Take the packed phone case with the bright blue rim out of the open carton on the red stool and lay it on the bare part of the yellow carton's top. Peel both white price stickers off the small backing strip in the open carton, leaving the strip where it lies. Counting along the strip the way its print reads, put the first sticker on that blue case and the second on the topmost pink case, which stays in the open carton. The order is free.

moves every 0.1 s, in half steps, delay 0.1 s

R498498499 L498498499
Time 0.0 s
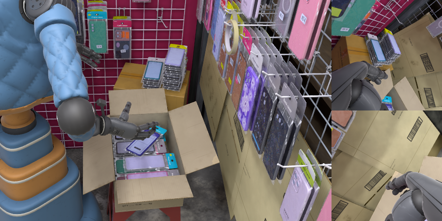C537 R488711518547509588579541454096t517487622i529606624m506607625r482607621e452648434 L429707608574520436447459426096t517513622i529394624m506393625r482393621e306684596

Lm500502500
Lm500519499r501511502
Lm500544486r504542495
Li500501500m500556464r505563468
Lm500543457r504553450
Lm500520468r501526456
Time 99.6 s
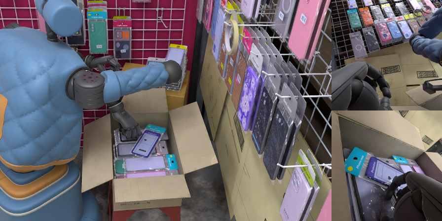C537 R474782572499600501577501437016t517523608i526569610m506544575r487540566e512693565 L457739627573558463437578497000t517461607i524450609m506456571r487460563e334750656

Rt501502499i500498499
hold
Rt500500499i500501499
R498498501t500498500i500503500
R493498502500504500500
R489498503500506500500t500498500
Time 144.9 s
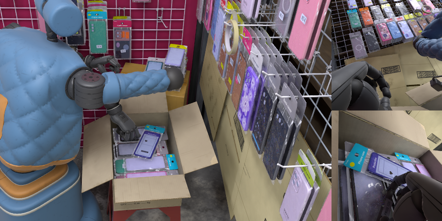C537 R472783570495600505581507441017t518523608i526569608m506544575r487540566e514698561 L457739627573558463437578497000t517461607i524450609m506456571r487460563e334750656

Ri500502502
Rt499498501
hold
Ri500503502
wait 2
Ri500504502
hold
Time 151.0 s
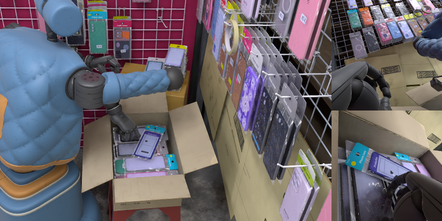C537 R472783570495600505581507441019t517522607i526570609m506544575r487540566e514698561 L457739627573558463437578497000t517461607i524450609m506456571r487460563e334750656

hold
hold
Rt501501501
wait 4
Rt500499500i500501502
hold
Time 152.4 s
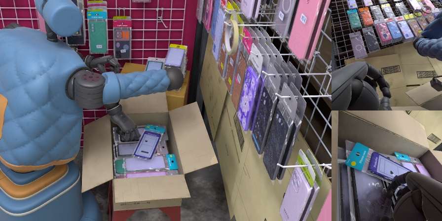C537 R472783570495600505581507441018t517522607i526570609m506544575r487540566e514698561 L457739627573558463437578497000t517461607i524450609m506456571r487460563e334750656

hold
hold
hold
hold
Rt500499501
hold
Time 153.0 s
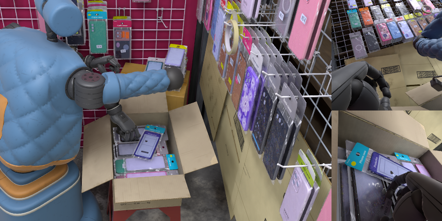C537 R472783570495600505581507441018t517522607i526570609m506544575r487540566e514698561 L457739627573558463437578497000t517461607i524450609m506456571r487460563e334750656

hold
hold
hold
Ri500503501
hold
hold
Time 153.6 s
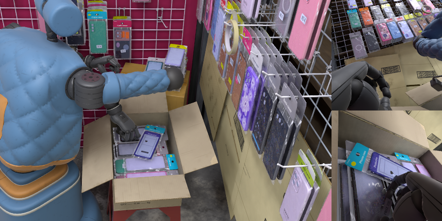C537 R472783570495600505581507441018t517522607i526570609m506544575r487540566e514698561 L457739627573558463437578497000t517461607i524450609m506456571r487460563e334750656

hold
Rt500498500
hold
Ri500502502
hold
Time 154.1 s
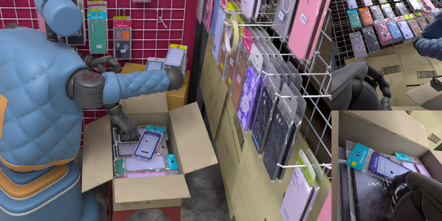C537 R472783570495600505581507441019t517521607i526570608m506544575r487540566e514698561 L457739627573558463437578497000t517461607i524450609m506456571r487460563e334750656

hold
hold
Rt500500501
hold
hold
Ri500502502
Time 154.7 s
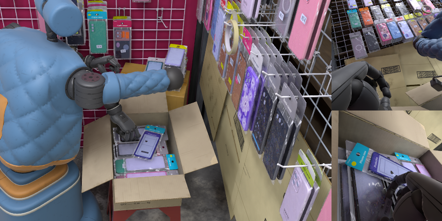C537 R472783570495600505581507441019t517522607i526570609m506544575r487540566e514698561 L457739627573558463437578497000t517461607i524450609m506456571r487460563e334750656

hold
Rt500499500
Ri500502502
hold
hold
R498504499498498499500
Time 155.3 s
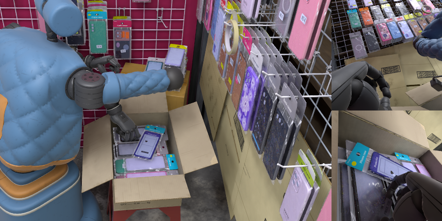C537 R472783570495600505581507441019t517521607i526570609m506544575r487540566e514698561 L457739627573558463437578497000t517461607i524450609m506456571r487460563e334750656

R498504499495498495500
R498504499492500490500
R498504499491500487500
R499502498491500487500
R501500496491500487500
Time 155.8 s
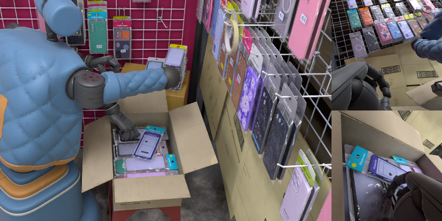C537 R472783571503600499581497442019t518521607i526570609m506544575r487540566e511700565 L457739627573558463437578497000t517461607i524450609m506456571r487460563e334750656

R503500495491500487500
R504500493491500487500
R506500493493500488500
R508500494494500490500i500499499
R506502493495500495500t499500500
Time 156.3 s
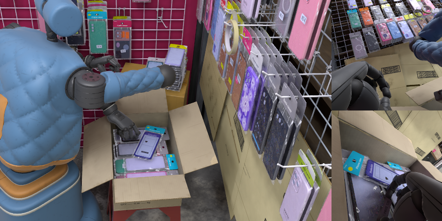C537 R474782569514599492580484442020t517521606i526572611m506544575r487540566e507702571 L457739627573557463437578497000t517461607i524450609m506456571r487460563e334750656

hold
Ri500499499
Rt500500501i500499499
Ri500499499
Ri500499499
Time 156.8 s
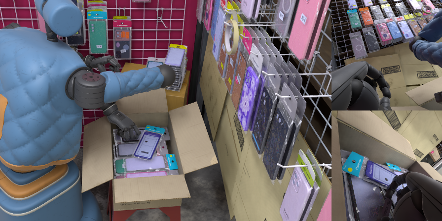C537 R474782569515598491580483442019t517522606i526571609m506544575r487540566e507702571 L457739627573557463437578497000t517461607i524450609m506456571r487460563e334750656

hold
Rt501499501
hold
hold
R502502499497498497500e494498509
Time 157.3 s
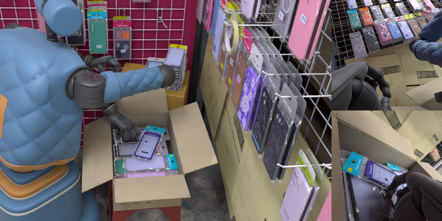C537 R474782569515599491580483442018t517522606i526570608m506544575r487540566e507702571 L457739627573557463437578497000t517461607i524450609m506456571r487460563e334750656

R507502498495498495500i500500501
R509502496496500493500
R511502497496500493500
R511502497496500493500
R511502497495500495500
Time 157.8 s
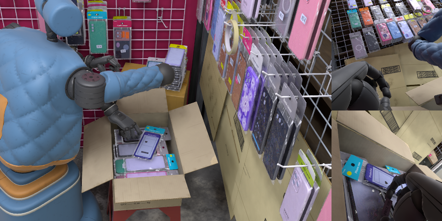C537 R476781568519597488579477443018t517522606i526570609m506544575r487540566e506701572 L457739627573558463437578497000t517461607i524450609m506456571r487460563e334750656

R509502496
R509504496
R507504498499500498500
hold
hold
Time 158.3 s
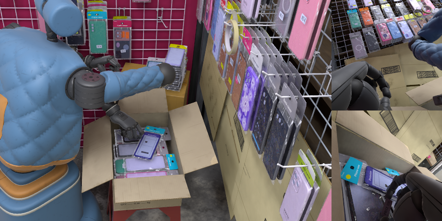C537 R478781568520597487579476443019t517521606i526570609m506544575r487540566e507700571 L457739627573557463437578497000t517461607i524450609m506456571r487460563e334750656

hold
hold
hold
Ri500500499
hold
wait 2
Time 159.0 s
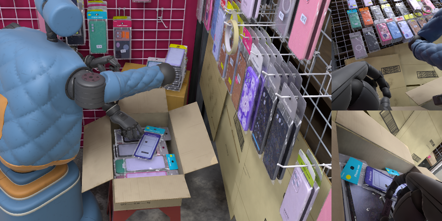C537 R478781568520597487579477443019t517521606i526570609m506544575r487540566e507700571 L457739627573557463437578497000t517461607i524450609m506456571r487460563e334750656

hold
hold
Rt501500501
Ri500500501
hold
hold
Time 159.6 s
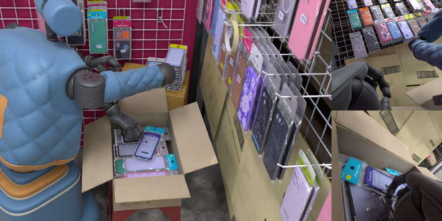C537 R478781568520597487579477443018t517522607i526570609m506544575r487540566e507700571 L457739627573557463437578497000t517461607i524450609m506456571r487460563e334750656

hold
R501498498
R502492499500502500500
R505480497501508502500
R507468496504512507500
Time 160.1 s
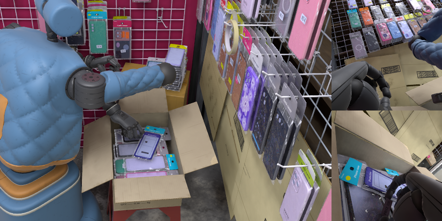C537 R479780568519597487578477442019t518522607i526570609m506544575r487540566e507700571 L457739627573558463437578497000t517461607i524450609m506456571r487460563e334750656

R508464492508516510500t499501500
R511464488508522510500
R513474481506528508500
R515484473505532503500i500500499
R517490467504534501500
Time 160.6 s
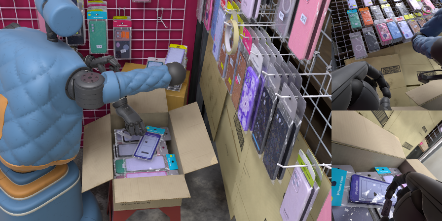C537 R482772564508599491563487423018t517522607i526570609m506544575r487540566e517691557 L457739627573557463437578497000t517461607i524450609m506456571r487460563e334750655

R515492467502534501500
R515492467502534501500
R515490467504536501500
R515490465504536501500
R515492465504534501500
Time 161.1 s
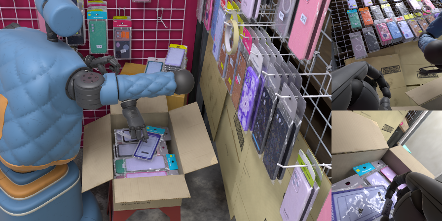C537 R486770556505600492536491407018t517523607i526570608m506544575r487540566e522690544 L457739627573558463437578497000t517461607i524450609m506456571r487460563e334750656

R515492467503534503500i500501501e512488437
R515492467501534502500
R515492467502534501500
R514494464502536501500
R514494464502536501500
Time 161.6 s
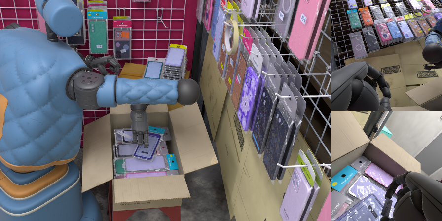C537 R490769546501600494504494400018t517523607i526571609m506544575r487540566e526688525 L457739627573558463437578497000t517461607i524450609m506456571r487460563e334750656

R511496466502534499500
R509498465502534499500i500499500
R507500465502536501500
R505502464502536499500
R505504466502534499500
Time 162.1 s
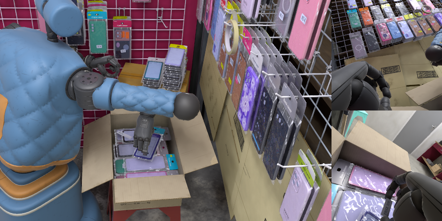C537 R493769537499600496469496405018t517523607i526570609m506544575r487540566e524688504 L457739627573558463437578497000t517461607i524450609m506456571r487460563e334750656

R505504466501534498500
R505502464501536498500
R505502464502536499500
R505502466502534499500
R505502466501534498500i500500499
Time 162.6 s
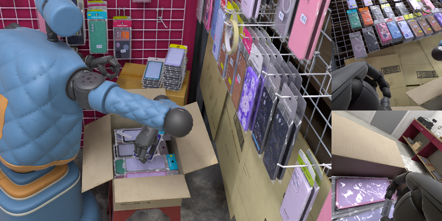C537 R495770527499600498439498421018t517523607i526570609m506544575r487540566e518690485 L457739627573558463437578497000t517461607i524450609m506456571r487460563e334750656

R503504466500534500500
R503504466502534501500
R504502468502532499500i500501500
R503500474501526498500
R500500484501518498500
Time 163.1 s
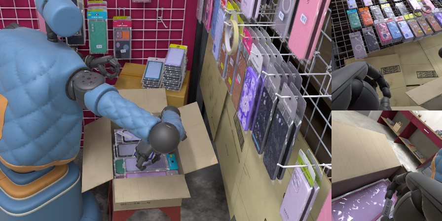C537 R496772518499600500417500444018t517523607i526570608m506544575r487540566e507692469 L457739627573558463437578497000t517461607i524450609m506456571r487460563e334750656

R500498492
Ri500500501
R500498500500500500500
hold
hold
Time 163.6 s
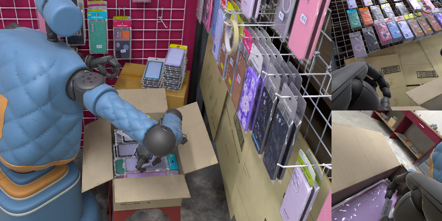C537 R497772517500600500414500449018t517523607i526571609m506544575r487540566e504693466 L457739627573558463437578497000t517461607i524450609m506456571r487460563e334750656

Ri501506497
R498496499i501507503
Ri499494502
Ri499494502
Ri499494502
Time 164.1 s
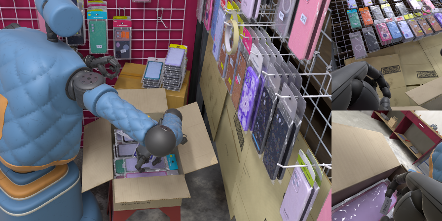C537 R497772517500600500414500449019t517523607i526572611m506544575r487540566e504693466 L457739627573558463437578497000t517461607i524450609m506456571r487460563e334750656

Ri499494502
hold
Ri499494501
Ri499494501
Ri499494501
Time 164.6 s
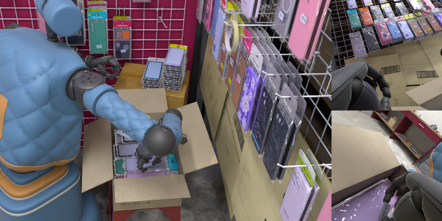C537 R497772517500600500414500449014t517523607i525562614m506544575r487540566e504693466 L457739627573558463437578497000t517461607i524450609m506456571r487460563e334750656

Ri499495501
Ri500499502
Ri500506503
Ri501512504
Ri501512504
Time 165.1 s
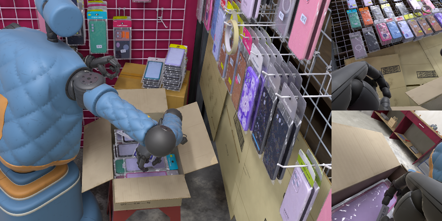C537 R497772517500600500414500449015t517523607i525564617m506544575r487540566e504693466 L457739627573558463437578497000t517461607i524450609m506456571r487460563e334750656

Ri501513503
Ri501511502
Ri501508502
Ri500500502
Ri499494502
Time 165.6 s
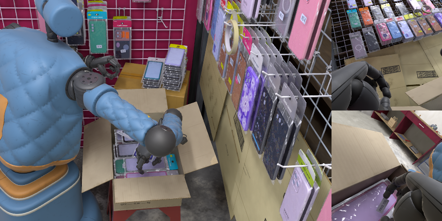C537 R497772517500600500414500449022t517523607i527579621m506544575r487540566e504693466 L457739627573558463437578497000t517461607i524450609m506456571r487460563e334750656

Ri499492501
hold
hold
hold
hold
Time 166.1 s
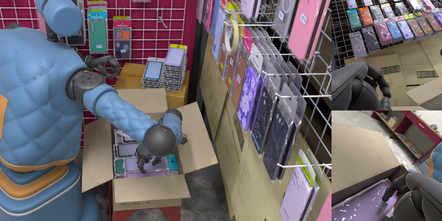C537 R497772517500600500414500449018t517522607i526571623m506544575r487540566e504693466 L457739627573558463437578497000t517461607i524450609m506456571r487460563e334750656

Rt500503503
Rt503517500
Rt503520499
Rt503519499
Rt503517499
Rt502514500
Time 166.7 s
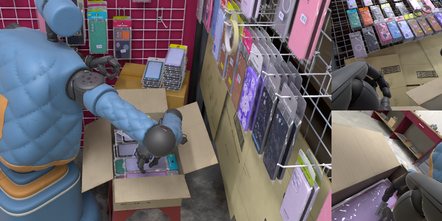C537 R497772517500600500414500449000t520541608i526571623m506544575r487540566e504693466 L457739627573558463437578497000t517461607i524450609m506456571r487460563e334750656

Rt501509502
Rt500503504
Rt500499505
Rt500498505
Rt500498504
Rt499497504
Rt498493506
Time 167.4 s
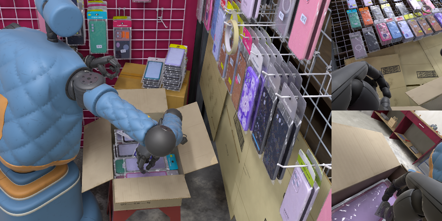C537 R497772517500600500414500449000t521549618i526571623m506544575r487540566e504693466 L457739627573558463437578497000t517461607i524450609m506456571r487460563e334750656

Rt497489507
Rt497489506
Rt498492503
hold
hold
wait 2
